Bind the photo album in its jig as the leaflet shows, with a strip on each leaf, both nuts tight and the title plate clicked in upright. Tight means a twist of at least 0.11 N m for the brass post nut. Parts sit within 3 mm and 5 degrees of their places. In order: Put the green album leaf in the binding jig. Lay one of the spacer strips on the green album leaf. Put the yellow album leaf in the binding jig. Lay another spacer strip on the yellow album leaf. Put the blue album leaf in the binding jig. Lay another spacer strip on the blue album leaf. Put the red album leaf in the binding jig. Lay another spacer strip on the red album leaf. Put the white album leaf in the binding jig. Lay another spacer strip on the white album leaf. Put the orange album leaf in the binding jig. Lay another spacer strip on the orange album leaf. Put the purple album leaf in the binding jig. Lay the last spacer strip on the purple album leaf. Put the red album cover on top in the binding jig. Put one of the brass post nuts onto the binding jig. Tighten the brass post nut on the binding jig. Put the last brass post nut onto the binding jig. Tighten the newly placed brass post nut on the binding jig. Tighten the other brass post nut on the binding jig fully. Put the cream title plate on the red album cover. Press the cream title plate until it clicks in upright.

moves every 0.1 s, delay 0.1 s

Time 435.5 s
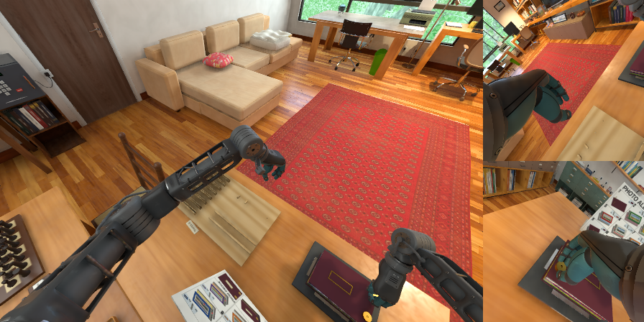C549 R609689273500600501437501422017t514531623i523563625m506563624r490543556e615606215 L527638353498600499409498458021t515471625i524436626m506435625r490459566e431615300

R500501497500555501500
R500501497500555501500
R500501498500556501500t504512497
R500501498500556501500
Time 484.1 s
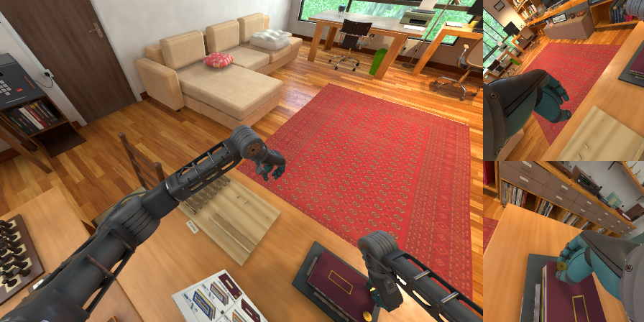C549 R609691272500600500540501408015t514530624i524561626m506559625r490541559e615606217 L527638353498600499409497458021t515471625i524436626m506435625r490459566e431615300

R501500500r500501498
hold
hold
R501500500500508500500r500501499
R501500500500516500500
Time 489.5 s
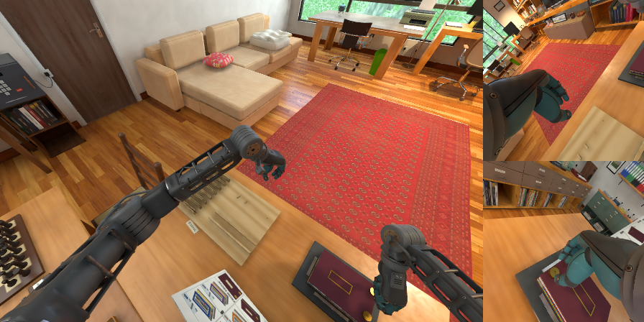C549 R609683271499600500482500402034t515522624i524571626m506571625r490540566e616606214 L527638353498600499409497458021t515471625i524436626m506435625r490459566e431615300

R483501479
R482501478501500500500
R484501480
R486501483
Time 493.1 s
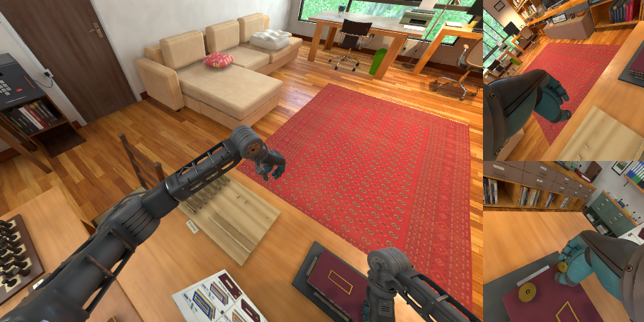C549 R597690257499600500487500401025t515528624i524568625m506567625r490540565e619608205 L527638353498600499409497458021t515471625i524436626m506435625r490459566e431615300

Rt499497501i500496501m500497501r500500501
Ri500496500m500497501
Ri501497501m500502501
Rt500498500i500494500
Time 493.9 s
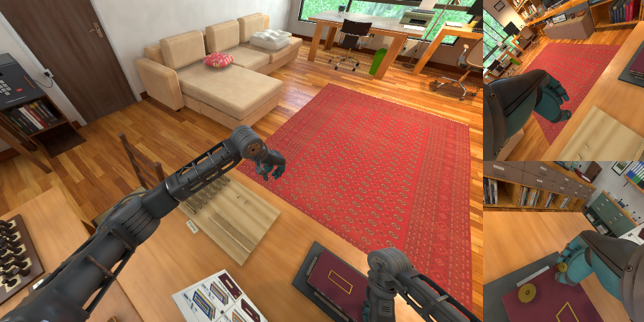C549 R597690257499600500487500401021t515527624i524561626m506566626r490540566e619608205 L527638353498600499409497458021t515471625i524436626m506435625r490459566e431614300

Rt503524491
Rt501513496i499495498m500495498r500500499
Rt500498500i500505500m501503500r500500502
Rt500492501i500510500m501507501r500500503
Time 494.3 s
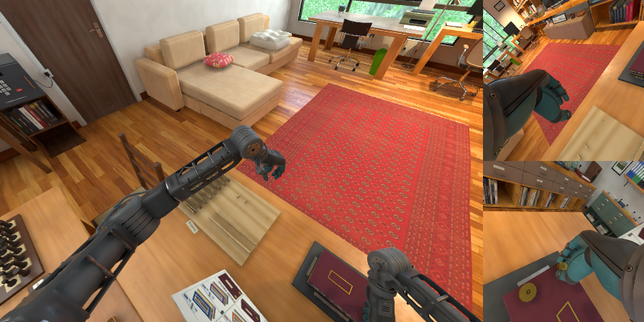C549 R598690257499600500487500401015t515532624i524561625m506564625r490540563e618608205 L527638353498600499409497458021t515471625i524436626m506435625r490459566e431615300

Rt500491501i500510500m500507501
Rt499492500m500505500
Rt500497500i500502500m500501500
hold
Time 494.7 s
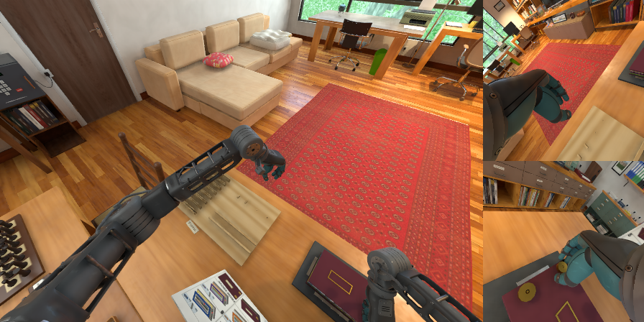C549 R597690257499600500487500401033t515523624i524571625m506571625r490540566e619608205 L527638353498600499409497458021t515471625i524436626m506435625r490459566e431615300

Rt500501500
R499500500
R497500501t500503500i500499500m500499500
Rt500507499i499497500m500497499r500500498
R498500501t500501500i500499500m500499500r500500501
R499500500r500500501
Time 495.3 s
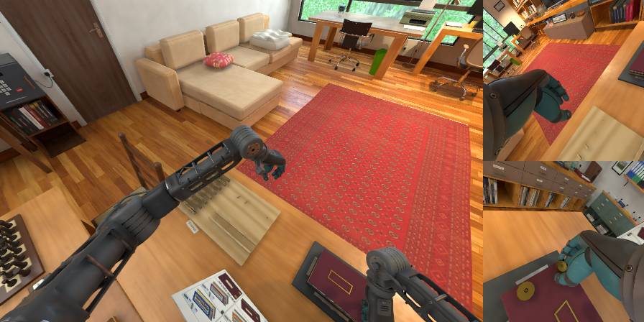C549 R597690258499600500487500401029t515526624i524570625m507569625r490540566e618608205 L527638353498600499409497458021t515471625i524436626m506435625r490459566e431615300

Rr500500501
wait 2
Rt500505500i500495500m500495500
hold
Ri500495500m500495500
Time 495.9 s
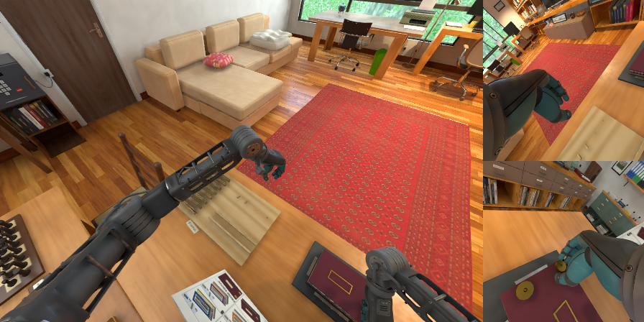C549 R596690258499600500487500401028t515526624i524569625m507568625r490540566e618608205 L527638353498600499409497458021t515471625i524436626m506435625r490459566e431615300

Rt500504500i500495500m500495500
Rt500499500i499500500m500495500
Rt500502499i499498499m500498499
Rt501514496i498492498m499494497r500500498
Rt502523492i499488496m499491495r500500497
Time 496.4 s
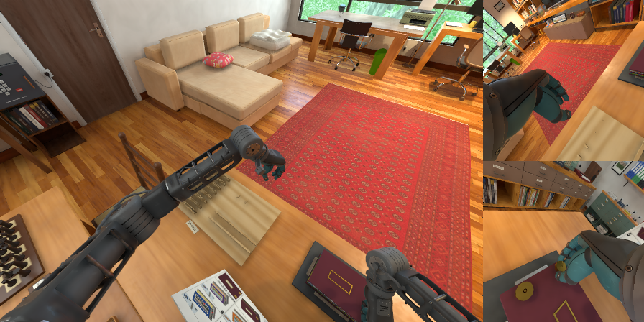C549 R596690258499600500487500401019t515529624i524565625m507562626r490540566e618608205 L527638353498600499409497458021t515471625i524436626m506435625r490459566e431614300

Rr500500497
Rt502521493i498487496m500491496r500500497
Rr500500497
Rt502520493m500493497r500500497
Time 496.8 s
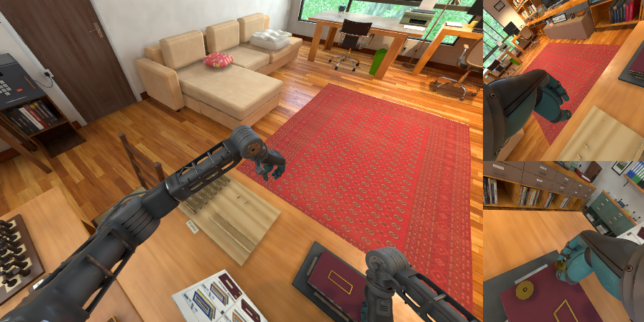C549 R596690258499600500487500401015t515532624i524564625m506560624r490540562e618609206 L527638353498600499409497458021t515471625i524436626m506435625r490459566e431615300

Rm500494498r500500497
Rt502512497i499492498m500496499r500500499
Rt500502500i500499500m500499500r500500501
Rt500498500i500502500m500501500r500500502
Rt500497500i500504500m500504500
Rt500494500i500506500m500508500r500500502
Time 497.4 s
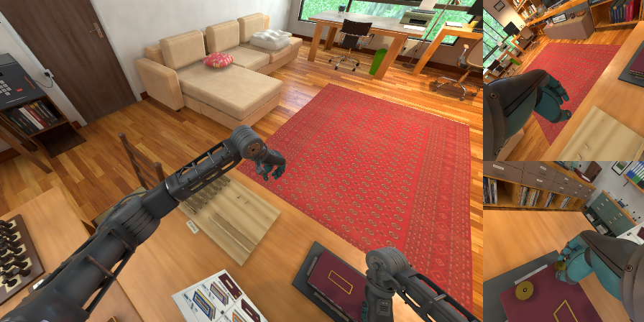C549 R596690258499600500487500401018t515530624i525565626m506560625r490540561e618608205 L527638353498600499409497458021t515471625i524436626m506435625r490459566e431615300

Rt500493500i499506500m500510500r500500503
Rt500496500i499502499r500500504
Rm501503500
R500500500i500499500r500500502
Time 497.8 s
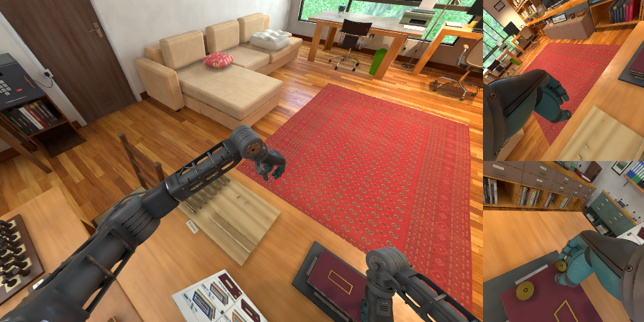C549 R596690258499600500487500401032t515523624i524571626m506570625r490540564e618608205 L527638353498600499409497458021t515471625i524436626m506435625r490459566e431615300

R501500500
R502500499t501502500i500501500m500501500
R502500499t501506499i500498499m500498500r500500499
Rt500501500i500499500m500501501r500500501
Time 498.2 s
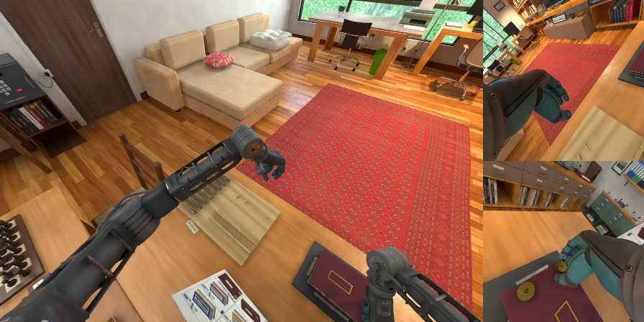C549 R597690257499600500487500401031t515525624i524571625m507571625r490540566e618608205 L527638353498600499409497458021t515471625i524436626m506435625r490459566e431615300

R501500500t500504499i500497500m500498500r500500499
Rt500507499i499495500m500496499r500500497
Rt500497501i500500501m500499500r500500501
Ri500502500r500500502
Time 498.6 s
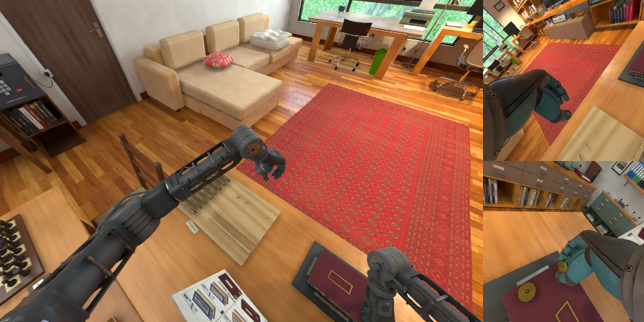C549 R597690257499600500487500401022t515530623i523566625m507568624r490540564e619608205 L527638353498600499409497458021t515471625i524436626m506435625r490459566e431615300

Rt500496501i501496500m500497501r500500502
Ri500494500
Ri500495500m500495500
Ri500495500m500495500
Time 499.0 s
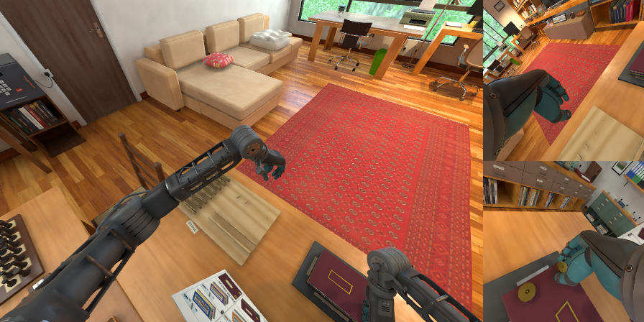C549 R597690257499600500487500401024t515525625i524563626m507566625r490540566e619608205 L527638353498600499409497458021t515471625i524436626m506435625r490459566e431615300

Ri500498500m500495500
Rt500506499i499497499m500498499
Rt501517496i499493498m499494497r500500498
Rt502526491i498488495m499489494r500500497
Rt503528489i498485494m499486493r500500497
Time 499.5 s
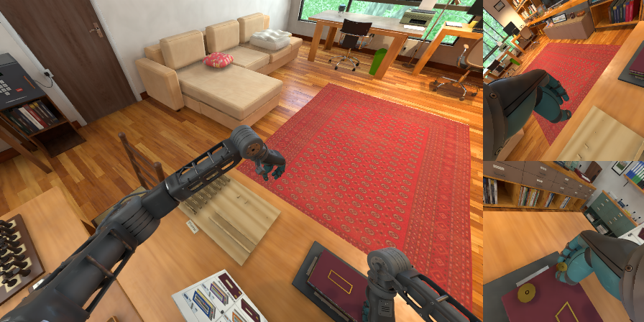C549 R597690257499600500487500401016t515530624i524561625m506563625r490540565e619608205 L527638353498600499409497458021t515471625i524436626m506435625r490459566e431614300

Rr500500497
Rt503527489i497485494m499485493r500500497
Rr500500497
Rr500500497
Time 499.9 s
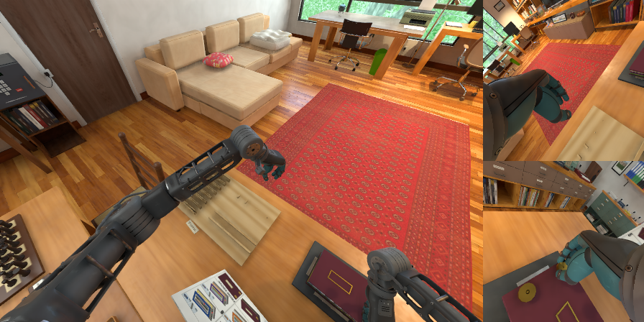C549 R597690257499600500487500401014t516532624i524560625m506562625r490540561e618608205 L527638353498600499409497458021t515471625i524436626m506435625r490459566e431614300

hold
Rt502527489r500501497
R499500501500503500500
R499500501500511500500
R499500501500517500500r500501499
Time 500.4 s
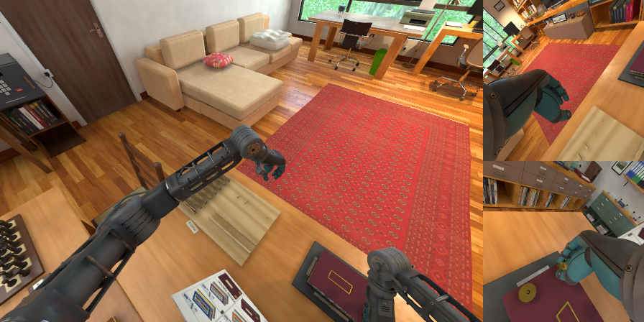C549 R597690257499600500485500401014t515532624i523560625m505563625r490541557e618608205 L527638353498600499409497458021t515471625i524436626m506435625r490459566e431614300

R499500500500520500500
R499500501500520501500
R499500501500520501500t506527489i498486495m500483493r500501499
R499500501501521500500
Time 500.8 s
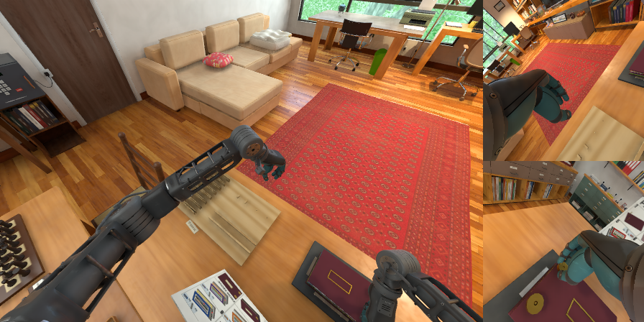C549 R597690257499600500460500408014t511532623i524559625m505563625r490542556e619609203 L527638353498600499409498458021t515471625i524436626m506435625r490459566e431615300

R499500501501521500500
R499500501500520500500
R499500501500520500500t511526490
R499500501500519500500
